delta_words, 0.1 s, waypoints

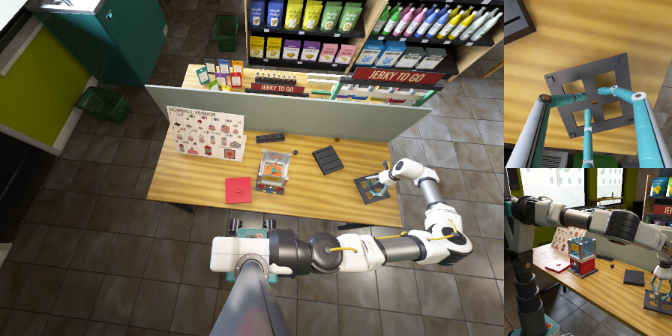R 681 1075 299, 0 100 0, 87 0 -49, 28, tips 0 -8 198, 23 14 199, -23 14 199. Base. Camera 1125, -1 93 36, 100 1 0

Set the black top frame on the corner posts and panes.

R left 70 up 44 away 27 ccw 8 close 14t500510496i485492496m515492496 B500500500
